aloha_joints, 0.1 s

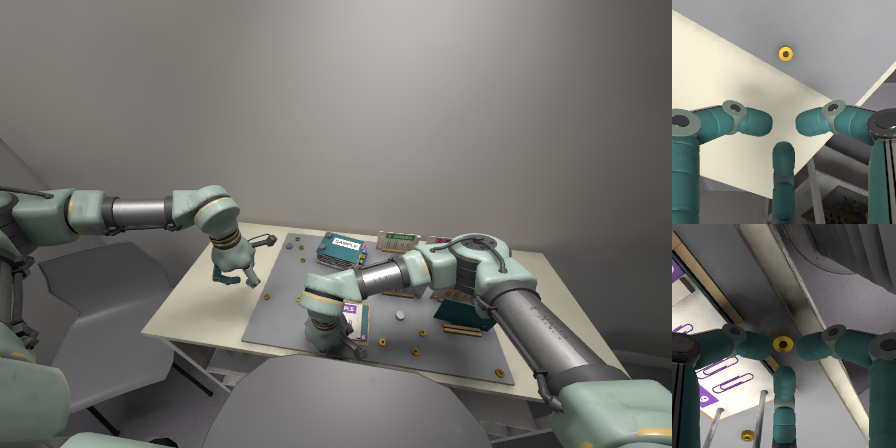R joints 75 2 -103 111 -141 101 141, 320 67 29, 0 0 -100, -50 87 0, 21, tips 0 -19 133, 16 10 132, -16 10 133. L joints 97 60 -110 120 -121 91 -87, 416 301 121, 0 0 -100, -50 -87 0, 21, tips 0 19 132, 16 -9 133, -16 -9 132. Torso joints 366. Base. Camera 109 15 628, 74 11 -67, 15 -99 0
[1.697, 1.040, -1.913, 2.088, -2.113, 1.593, -1.519, 0.15, 0.000, 0.019, 0.132, 0.016, -0.009, 0.133, -0.016, -0.009, 0.132, 1.306, 0.037, -1.794, 1.941, -2.452, 1.755, 2.461, 0.15, 0.000, -0.019, 0.133, 0.016, 0.010, 0.132, -0.016, 0.010, 0.133, 0.366, 0.000, 0.000, 0.000]

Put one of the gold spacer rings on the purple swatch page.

[1.696, 1.040, -1.913, 2.088, -2.113, 1.592, -1.519, 0.15, 0.000, 0.019, 0.133, 0.016, -0.009, 0.133, -0.016, -0.010, 0.132, 1.281, 0.037, -1.813, 1.919, -2.471, 1.736, 2.457, 0.09, 0.000, -0.014, 0.133, 0.012, 0.008, 0.132, -0.012, 0.007, 0.133, 0.366, 0.000, 0.000, 0.000]
